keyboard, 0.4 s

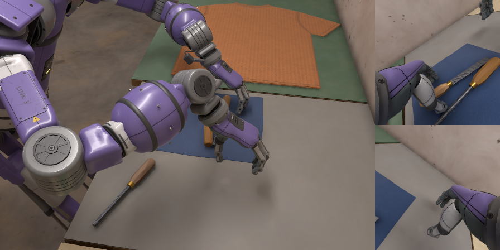R 118 606 634, 0 100 0, 98 0 -18, 65, tips 15 7 124, 21 87 126, 4 87 125, -12 87 122. L 116 663 919, -4 99 -11, -95 0 31, 65, tips 15 -6 124, 21 -87 125, 4 -86 125, -12 -87 122. Base. Camera 1508, 0 62 78, 100 -1 0

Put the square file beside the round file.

L> a1 r29 s2
